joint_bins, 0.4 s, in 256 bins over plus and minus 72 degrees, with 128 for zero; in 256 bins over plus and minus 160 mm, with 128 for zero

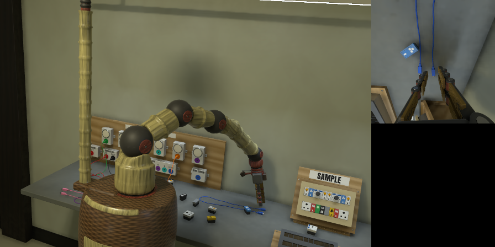R joints 28 66 30 33 -16 45 67, 723 -430 56, 2 -24 -97, 99 11 -1, 29. Torso joints 433. Base. Camera -1087 -596 968, 91 32 -27, 35 -93 8

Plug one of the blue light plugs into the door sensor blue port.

128 134 126 125 127 126 128 43 128 128 128 128
